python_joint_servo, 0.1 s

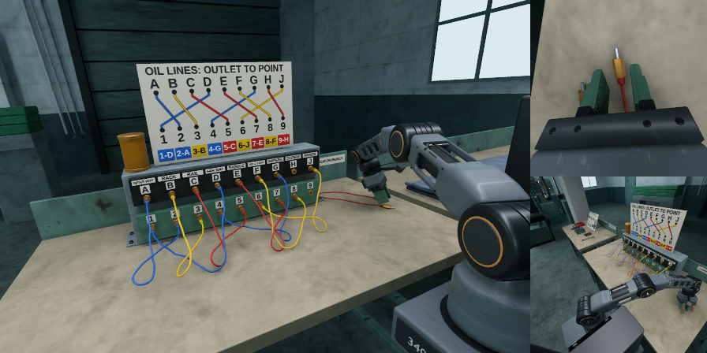R joints 113 66 47 -22 83 129, -226 -508 40, -24 37 -90, 83 56 0, 31. Torso joints 499. Base. Camera 550 180 452, -38 -88 -30, -91 41 -5
arm.servo_j([1.965, 1.156, 0.814, -0.379, 1.448, 2.253])
arm.gripper.move(0.031)
torso.move(0.499)
base.move(0.000, 0.000, 0.000)

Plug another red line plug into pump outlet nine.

arm.servo_j([1.973, 1.151, 0.863, -0.383, 1.403, 2.263])
base.move(0.000, 0.000, -0.001)
